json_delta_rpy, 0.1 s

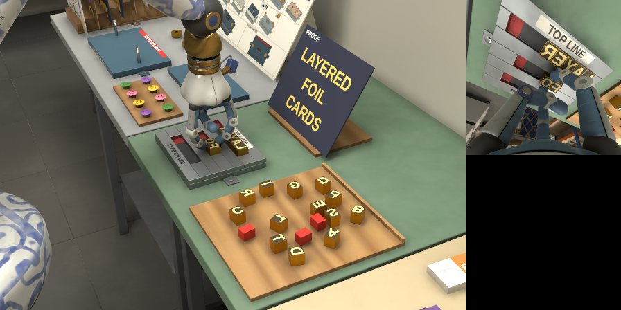R 579 -39 31, 1 4 -100, -37 -93 -4, 29, tips 0 28 103, 18 11 147, -16 9 147. Base. Camera -186 -798 689, 62 56 -54, 65 -76 -4

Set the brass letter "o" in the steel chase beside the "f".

{"arm": {"grip": 0.27, "index": {"index_x": 1.5, "index_y": 1.0, "index_z": 0.0}}}
